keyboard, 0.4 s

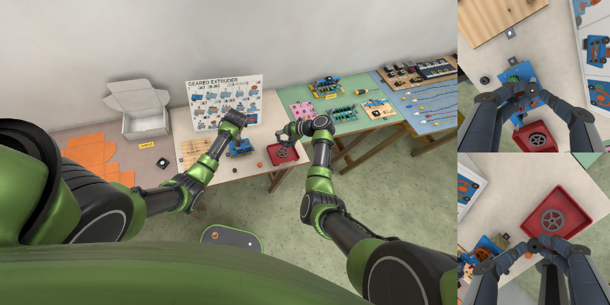R 270 828 476, -18 98 10, 88 21 -43, 16, tips 0 -18 145, 12 15 147, -12 16 146. L 45 843 518, -1 100 -2, 30 2 95, 14, tips 0 17 144, 12 -20 148, -12 -10 145. Base. Head 13 63. Camera 962, 0 89 45, 100 0 0

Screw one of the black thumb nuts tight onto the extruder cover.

R> x15 L> z9 thumb 0 3 0 index 0 -4 0 middle 0 -4 0
